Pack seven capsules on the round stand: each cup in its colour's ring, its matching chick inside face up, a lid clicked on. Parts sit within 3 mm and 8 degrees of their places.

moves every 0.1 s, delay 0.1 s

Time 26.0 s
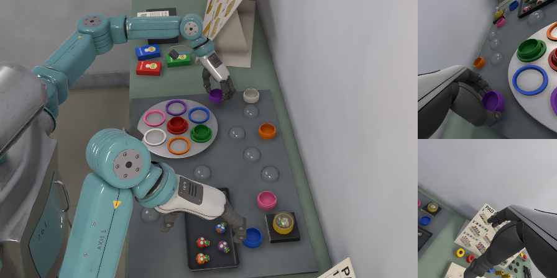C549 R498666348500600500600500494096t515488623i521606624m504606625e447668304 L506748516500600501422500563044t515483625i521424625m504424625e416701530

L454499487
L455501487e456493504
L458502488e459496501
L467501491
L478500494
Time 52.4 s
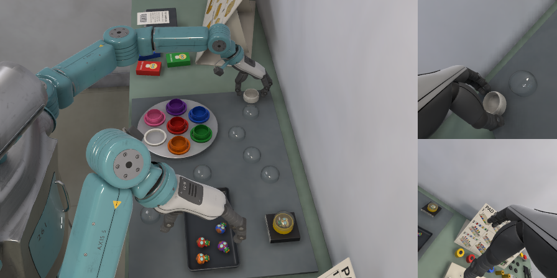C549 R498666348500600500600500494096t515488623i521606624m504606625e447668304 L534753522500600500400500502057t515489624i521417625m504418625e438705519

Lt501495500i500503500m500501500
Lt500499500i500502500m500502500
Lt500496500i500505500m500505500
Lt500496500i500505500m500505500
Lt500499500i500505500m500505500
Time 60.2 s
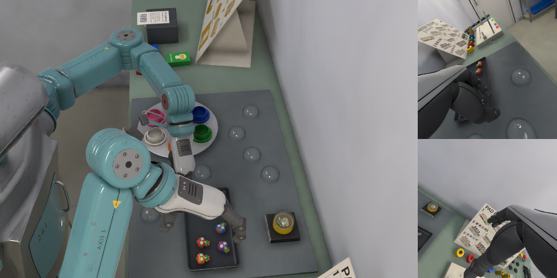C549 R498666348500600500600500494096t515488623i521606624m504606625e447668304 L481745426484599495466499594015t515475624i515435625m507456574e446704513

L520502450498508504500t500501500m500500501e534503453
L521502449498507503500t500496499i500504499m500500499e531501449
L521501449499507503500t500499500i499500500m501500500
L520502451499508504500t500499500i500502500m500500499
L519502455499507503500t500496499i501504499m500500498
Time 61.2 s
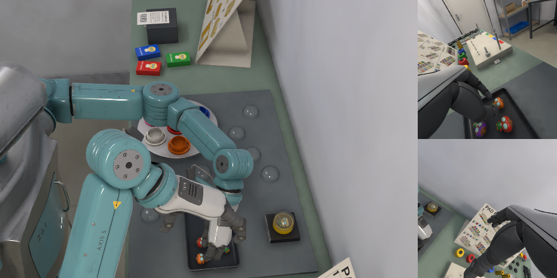C549 R498666348500600500600500494096t515488623i521606624m504606625e447668304 L499747381470595497489500599008t515470624i515437625m507456574e470708463

hold
L500500500
L500501500
L500507500
L500514500499499500500
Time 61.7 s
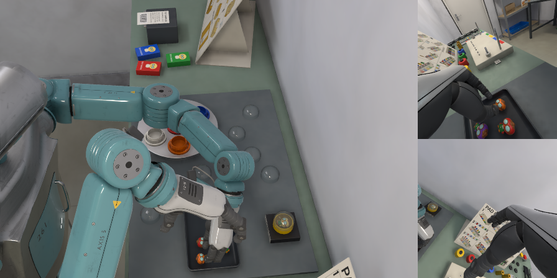C549 R498666348500600500600500494096t515488623i521606624m504606625e447668304 L499748381470595497489500599008t515470624i515437625m507456574e470708462

L500517500
L500514501500499499500e500504502
L500508500
hold
hold
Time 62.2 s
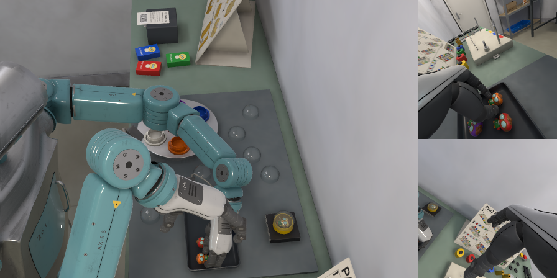C549 R498666348500600500600500494096t515488623i521606624m504606625e447668304 L499754381471596496488501599008t515470624i515437625m507456574e470711463

Lt500499500i500502500
L500501500t500496500i500504500
Li501505500
Lt500501500i500501500
Lt500499500i500502499m500500499
Lm500500498
Lt500497499i501503499m500500497
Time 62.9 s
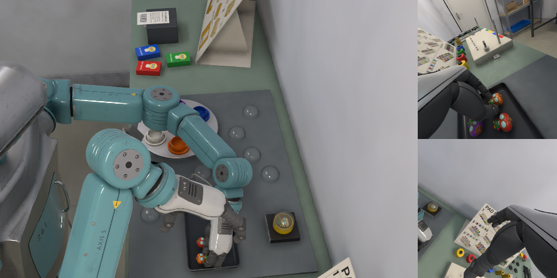C549 R498666348500600500600500494096t515488623i521606624m504606625e447668304 L499754381471596496488501599007t516469624i516439626m507456574e470711463

hold
hold
L500495500
L500488500
L500480500
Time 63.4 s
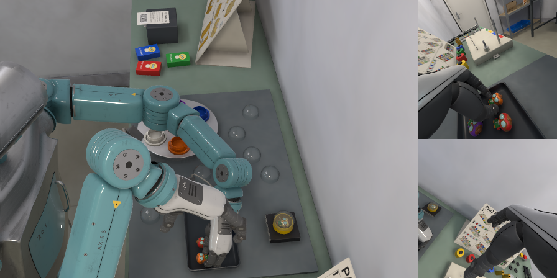C549 R498666348500600500600500494096t515488623i521606624m504606625e447668304 L499754381471596496488500599006t516469624i516440625m507456571e470711463

L499477501
L498479508501499499500
L496484519501498497500
L492491534501497494500e493491543
L488497546501497491500
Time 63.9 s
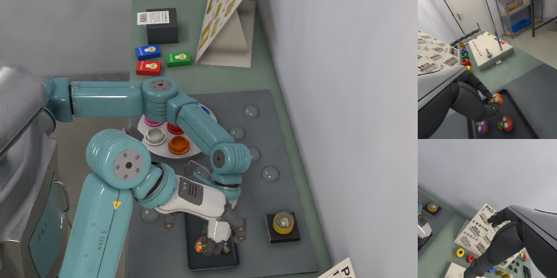C549 R498666348500600500600500494096t515488623i521606624m504606625e447668304 L498744385473596497487500599006t516469624i516440625m507456571e470706468

L486499552502496490500
L486499554502496490500
L486500554502496490500
L486500554502496491500e467495551
L485500553503496491500e464493547
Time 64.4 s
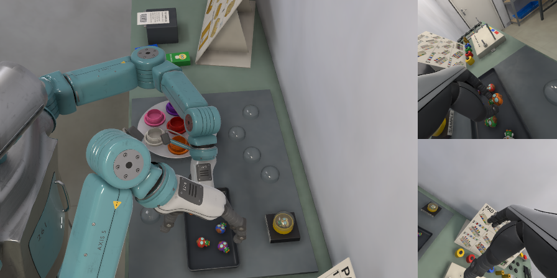C549 R498666348500600500600500494096t515488623i521606624m504606625e447668304 L493743408490599498480500598006t516469624i516440625m507456571e459704498

L486500553503496490500
L486501554503496490500
L486500554503496491500
L486500553504495491500
L486500553504495491500
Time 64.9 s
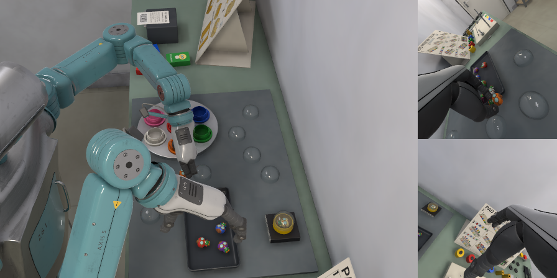C549 R498666348500600500600500494096t515488623i521606624m504606625e447668304 L486743440510599502472501596006t516469624i516440625m507456571e436702521

L486500553504496491500
L487501550504496491500
L490501539503497493500
L494501526502498496500
L497501512501499498500
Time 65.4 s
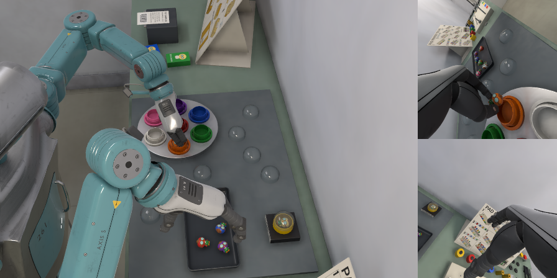C549 R498666348500600500600500494096t515488623i521606624m504606625e447668304 L479743466526596509464500593006t516469624i516440625m507456571e408700532

L499501504
L500500500
hold
hold
hold
L500505500
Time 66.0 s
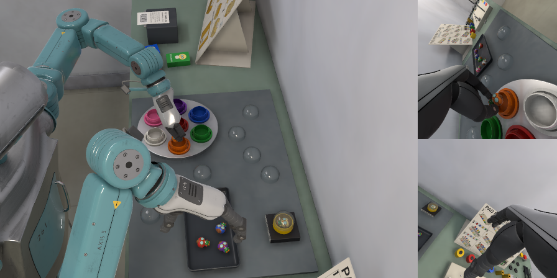C549 R498666348500600500600500494096t515488623i521606624m504606625e447668304 L479743469527596511464500593006t516469624i516440625m507456571e404699533

L501511500501500500500
L501511500
L500507500t501498500i500502500m500500499
Lt500499500i500501500
L500501500t500501500i500499500m500500501
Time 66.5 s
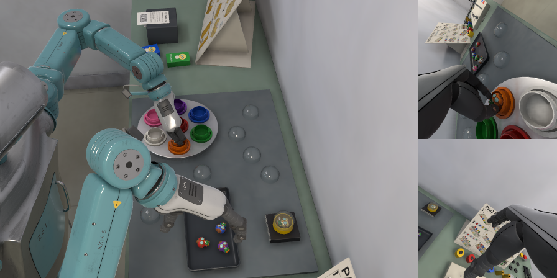C549 R498666348500600500600500494096t515488623i521606624m504606625e447668304 L479747469527596511464499593006t516469624i516439626m507456571e405700533

Lt500501500m500500501
Lt500502500i500499500
Lt500501500i500499500
hold
Lt500501500
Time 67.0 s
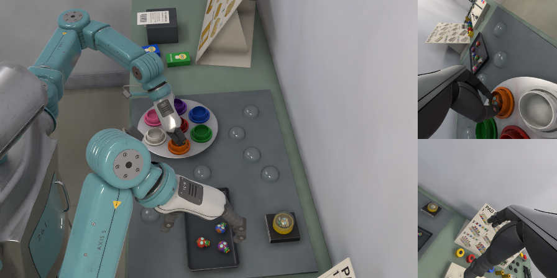C549 R498666348500600500600500494096t515488623i521606624m504606625e447668304 L479747469527596511464499593008t516470624i516438625m507456571e405700533

L501500501t499498500i499503500m500500503
L502499501t500496500i500505500
L503500501i500505500
L504500501t500497501i500504500
L503501502t500497501i500502500
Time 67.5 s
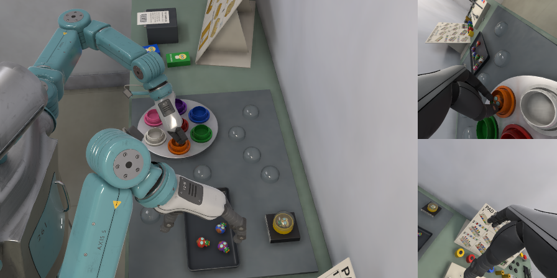C549 R498666348500600500600500494096t515488623i521606624m504606625e447668304 L480747469527596511464499593002t516467624i516443626m507456574e405700533

L502502501t499496500
Lt500497499i501503499m500500499
L499502500t500498500i500501500m499500500
L497502499t500499500
L497501499i500499500
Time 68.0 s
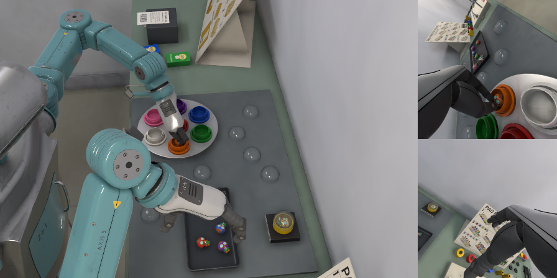C549 R498666348500600500600500494096t515488623i521606624m504606625e447668304 L480748470527595511464499593000t515463624i516445625m506456574e406700533

L497500499t500501500i500498500
L499498500
L500495500t500503500i499496500
L501493499t500508500i499492500
L502492496499501501500t500507500i499493500
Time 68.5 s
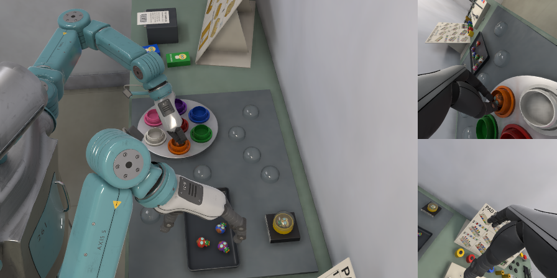C549 R498666348500600500600500494096t515488623i521606624m504606625e447668304 L480746469527595511464499593000t515464624i516442625m506456574e405700533

L505492488498503504500
L510492479498505506500
L516495467497507509500i500499500e548503487
L520498459496509512500e558503480
L522500454496511514500e562503473
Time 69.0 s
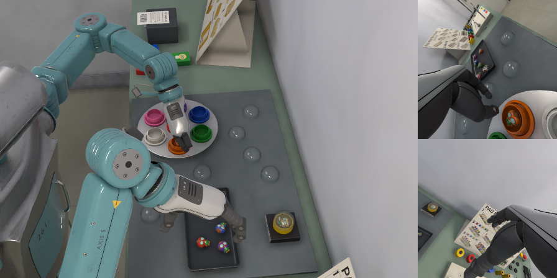C549 R498666348500600500600500494096t515488623i521606624m504606625e447668304 L484743458517598506472500596009t515470624i516437625m506456574e417701530

L523502452497511514500
L523503451498511514500
L523505451498511514500
L523506451498511514500
L523506451499510514500
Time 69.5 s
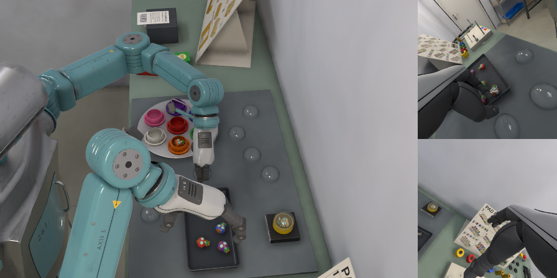C549 R498666348500600500600500494096t515488623i521606624m504606625e447668304 L495745433491600500492499600009t515471624i516437625m506456574e449703511

L521506455499509513500
L518506462500508511500e528501443
L513505473500506508500
L508503483500504504500
L503502493
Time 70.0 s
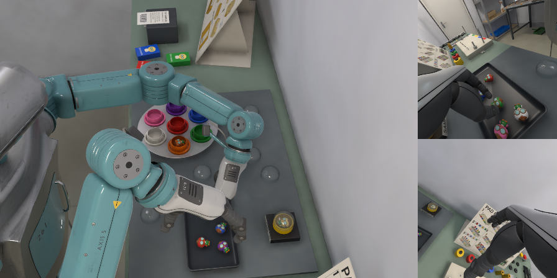C549 R498666348500600500600500494096t515488623i521606624m504606625e447668304 L503747414472596502507500600009t515471624i516437625m506456574e467706481

L501501498500500500500
hold
hold
L501507501
L501513501
L500516501500501500500
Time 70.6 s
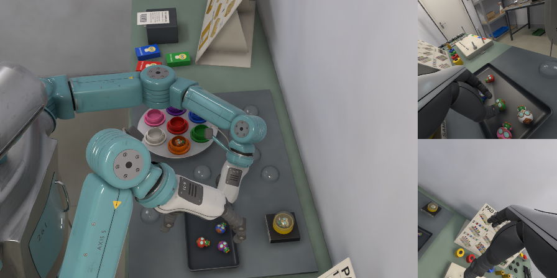C549 R498666348500600500600500494096t515488623i521606624m504606625e447668304 L504749412471596502508500600009t515471624i516437625m506456574e468706478

L500513500
L500508500
hold
hold
Lt500495500i500504500
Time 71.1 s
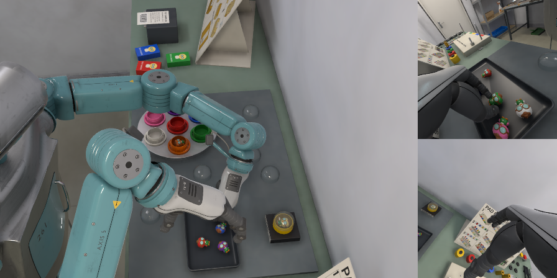C549 R498666348500600500600500494096t515488623i521606624m504606625e447668304 L504754412471596503509500600009t515470624i516437625m506456574e467709477

hold
L500501500t500495500i500505500
Lt500498499i500502499
Lt500498499i500502499m501500498
Lm501500497
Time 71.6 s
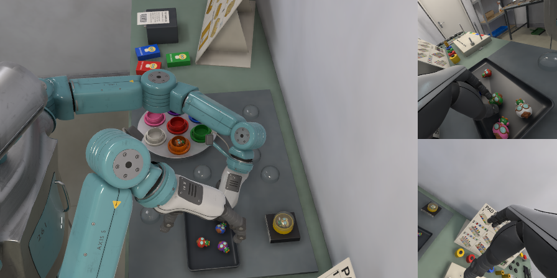C549 R498666348500600500600500494096t515488623i521606624m504606625e447668304 L504754412471596503509500600006t515468625i515439626m506456574e467709477

hold
Lm500500498
hold
L500498500
L500493500
L500485500
L500477500
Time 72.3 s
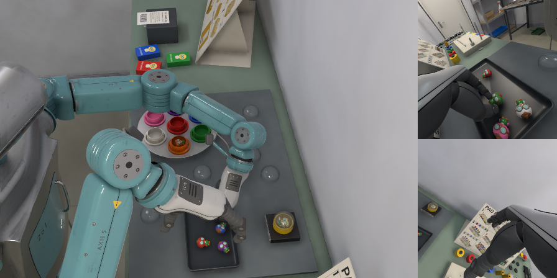C549 R498666348500600500600500494096t515488623i521606624m504606625e447668304 L504753412471596503509500600006t515468624i515439625m507456571e467709477

L499477505500499499500
L498481513500497497500e494487520
L496488528500495493500
L493494543499492490500
L491498552499490487500
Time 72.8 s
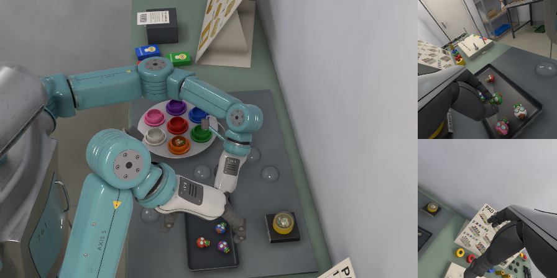C549 R498666348500600500600500494096t515488623i521606624m504606625e447668304 L504743418476597502505499600006t515468624i515439625m507456571e465703486

L490500556500489486500
L490500556501489486500e456496553
L490500556502490486500e453495547
L489499556503490487500e450496541
L490500556503489487500e449497535
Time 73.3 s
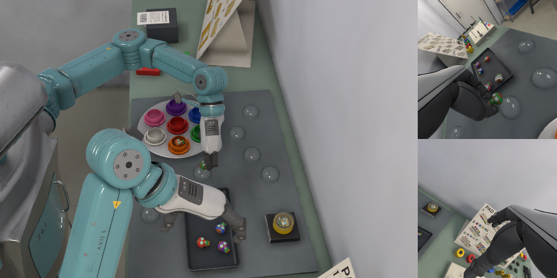C549 R498666348500600500600500494096t515488623i521606624m504606625e447668304 L499743447501600500486500599006t515468624i515439625m507456571e444703515

L491500555503489487500
L490501554504490487500
L492500547504491489500
L494501534503493492500
L497501519502496496500
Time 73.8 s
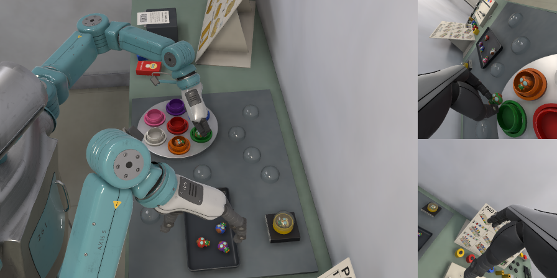C549 R498666348500600500600500494096t515488623i521606624m504606625e447668304 L495743475524597508467500594006t515468624i515439625m507456571e417701530

L499501508
hold
L500500500
hold
L500503500500500499500
L500508500
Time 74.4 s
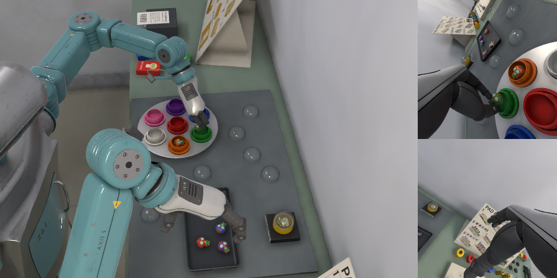C549 R498666348500600500600500494096t515488623i521606624m504606625e447668304 L495743481527596511464500593006t515468624i515439625m507456571e413700531

L500511500
L500509500
L501505500t499499500i500501500
L500502500t499500500i500501500
Lt500501500i500499500
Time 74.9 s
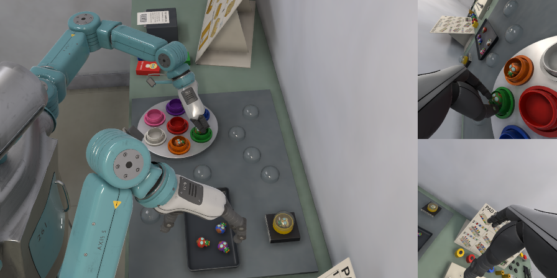C549 R498666348500600500600500494096t515488623i521606624m504606625e447668304 L495747481528595511464500593006t515469624i515439625m507456571e412701531

Lt501502500i500498500
Lt501502500i500497500
hold
Lt500502500
hold
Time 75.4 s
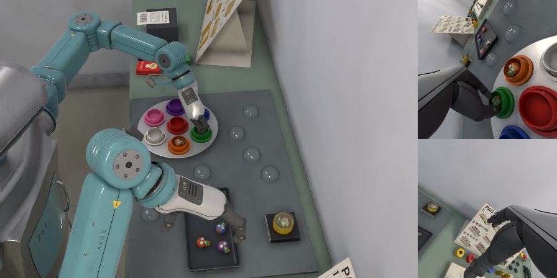C549 R498666348500600500600500494096t515488623i521606624m504606625e447668304 L495747481528595511464500593009t515470624i515436626m507456571e412701531

Lt500502500
L501500500t500502500
L502500501t500496500i500505500m500501503
L503500501
L503500501i500506500
